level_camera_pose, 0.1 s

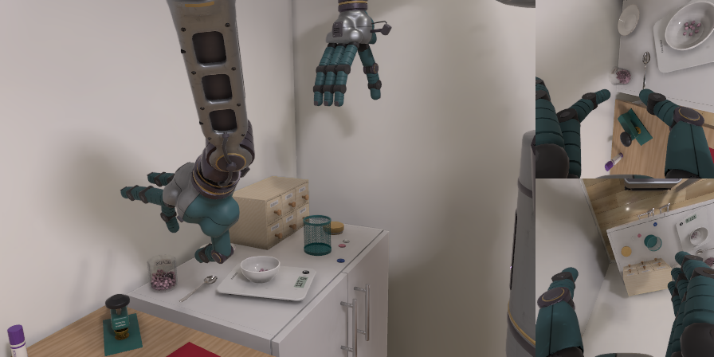R 251 78 1382, 0 100 0, -72 0 -69, 202, tips 0 -119 232, 37 116 235, 0 116 235, -37 116 235. L -192 354 959, -36 70 62, 69 65 -33, 62, tips 0 47 232, 37 -161 209, 0 -44 234, -37 -164 206. Camera 525, -1 23 97, 100 4 0
R563519596500600500428500431202t500500500i500500500m500500500r500500500 L452588490464570562569565467062t500500500i500500500m500500500r500500500

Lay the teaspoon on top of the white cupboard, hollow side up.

done
